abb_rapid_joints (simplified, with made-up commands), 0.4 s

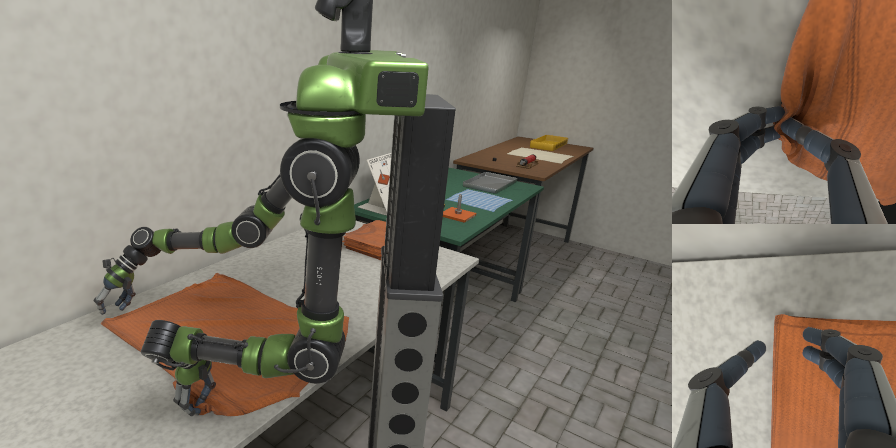R joints 7 30 52 46 -54 88, 743 -239 867, 34 -5 -94, -49 -86 -13, 40, tips 0 -29 146, 12 29 147, -12 28 147. L joints -10 -6 95 37 -106 69, 379 106 816, 0 0 -100, -58 -81 0, 0, tips 0 5 140, 12 -8 144, -12 -8 143. Torso joints 715. Base. Camera 36 1041 1670, 2 -93 -36, -100 -4 3
T_ROB_R: MoveAbsJ [7.1,30.0,52.5,46.1,-54.1,88.2], v10, fine, tool0;
T_ROB_R: g_MoveTo 40.4;
T_ROB_R: Set_thumb [0.0,-28.9,145.7];
T_ROB_R: Set_index [11.5,28.8,146.5];
T_ROB_R: Set_middle [-11.5,28.2,146.7];
T_ROB_L: MoveAbsJ [-9.6,-5.7,95.3,36.8,-106.0,69.3], v10, fine, tool0;
T_ROB_L: g_MoveTo 0.0;
T_ROB_L: Set_thumb [0.0,5.2,140.1];
T_ROB_L: Set_index [11.5,-7.5,143.8];
T_ROB_L: Set_middle [-11.5,-7.9,143.2];
Set_torso [714.6];
Set_base [0.0,0.0,0.0];

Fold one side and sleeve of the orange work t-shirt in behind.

T_ROB_R: MoveAbsJ [4.3,31.1,48.1,42.0,-51.7,84.6], v60, fine, tool0;
T_ROB_R: g_MoveTo 34.1;
T_ROB_R: Set_thumb [0.0,-26.2,145.2];
T_ROB_R: Set_index [11.5,25.9,146.4];
T_ROB_R: Set_middle [-11.5,26.1,146.2];
T_ROB_L: MoveAbsJ [-9.5,-5.7,95.0,36.8,-105.8,69.1], v10, fine, tool0;
T_ROB_L: Set_thumb [0.0,-15.0,127.7];
T_ROB_L: Set_index [11.5,10.9,134.6];
T_ROB_L: Set_middle [-11.5,9.5,135.2];
